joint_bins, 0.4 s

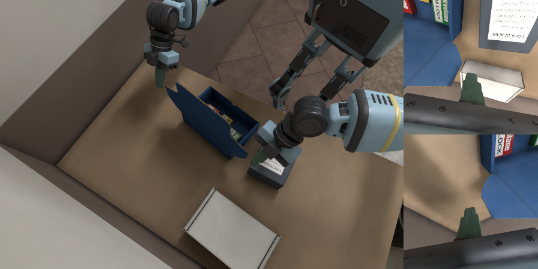R joints 85 21 -37 65 48 -81 13, 717 -216 175, 44 24 -87, -19 97 16, 0. L joints 119 35 -105 89 -108 57 -110, 650 183 174, 49 -9 -87, -12 98 -17, 0. Torso joints 439. Base. Camera 865 256 818, -21 -34 -92, -79 61 -5

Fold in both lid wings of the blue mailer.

128 127 120 138 129 128 141 0 128 120 129 127 126 131 135 2 127 128 128 128
